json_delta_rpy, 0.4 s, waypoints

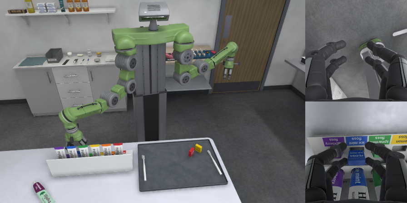R 403 -570 81, 1 0 -100, 19 98 0, 35, tips 19 -26 147, 18 25 147, -18 27 147, -18 -26 147. L -15 647 187, 0 0 -100, 86 -51 0, 40, tips 18 28 147, 18 -28 147, -18 -28 146, -18 28 147. Base. Camera 1390 -365 1005, -81 21 -55, 26 97 -1

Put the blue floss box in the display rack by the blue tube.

{"right": {"position": {"x": 0.5, "y": 1.9, "z": -4.0}, "rotation": {"roll": -0.5, "pitch": -1.5, "yaw": 0.3}, "thumb": {"thumb_x": 0.0, "thumb_y": -0.2, "thumb_z": 0.0}, "index": {"index_x": 0.0, "index_y": 0.3, "index_z": 0.1}, "middle": {"middle_x": 0.0, "middle_y": -6.5, "middle_z": -1.1}, "ring": {"ring_x": 0.0, "ring_y": 5.5, "ring_z": -1.1}}, "left": {"position": {"x": -0.7, "y": 0.6, "z": -0.4}, "rotation": {"roll": 0.0, "pitch": 0.0, "yaw": -0.6}, "thumb": {"thumb_x": -0.3, "thumb_y": 0.3, "thumb_z": -0.1}, "index": {"index_x": 0.0, "index_y": 0.1, "index_z": -0.1}, "middle": {"middle_x": 0.0, "middle_y": 0.2, "middle_z": -0.1}, "ring": {"ring_x": 0.0, "ring_y": -0.1, "ring_z": -0.1}}, "base": {"forward": -0.1, "left": -0.1, "turn_left": 0.0}}
